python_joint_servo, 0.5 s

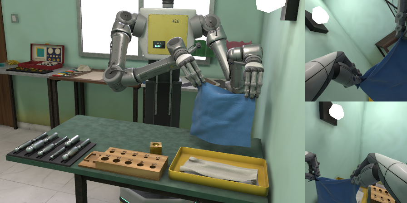R joints 46 13 -53 106 -11 -80 95, 672 97 1067, 46 46 -76, 89 -27 37, 0, tips 17 43 136, 25 54 136, 6 54 137, -11 52 131. L joints 26 22 -4 112 21 -68 10, 727 269 1032, 45 -11 -89, -86 20 -46, 0, tips 17 -41 135, 26 -53 135, 7 -53 136, -11 -51 132. Torso joints 768. Base. Camera 1780 -116 1303, -96 3 -28, 2 100 2
right.servo_j([0.809, 0.222, -0.929, 1.853, -0.184, -1.396, 1.655])
right.gripper.move(0.000)
right.move_thumb(0.017, 0.043, 0.136)
right.move_index(0.025, 0.054, 0.136)
right.move_middle(0.006, 0.054, 0.137)
right.move_ring(-0.011, 0.052, 0.131)
left.servo_j([0.457, 0.378, -0.077, 1.952, 0.358, -1.193, 0.167])
left.gripper.move(0.000)
left.move_thumb(0.017, -0.041, 0.135)
left.move_index(0.026, -0.053, 0.135)
left.move_middle(0.007, -0.053, 0.136)
left.move_ring(-0.011, -0.051, 0.132)
torso.move(0.768)
base.move(0.000, 0.000, 0.000)

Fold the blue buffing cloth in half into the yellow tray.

right.servo_j([0.848, 0.207, -0.926, 1.742, -0.210, -1.320, 1.685])
right.move_thumb(0.019, 0.062, 0.129)
right.move_index(0.023, 0.044, 0.132)
right.move_middle(0.006, 0.047, 0.133)
left.servo_j([0.500, 0.382, -0.067, 1.849, 0.378, -1.101, 0.130])
left.gripper.move(0.001)
left.move_thumb(0.019, -0.060, 0.128)
left.move_index(0.022, -0.044, 0.132)
left.move_middle(0.006, -0.047, 0.133)
left.move_ring(-0.011, -0.052, 0.132)
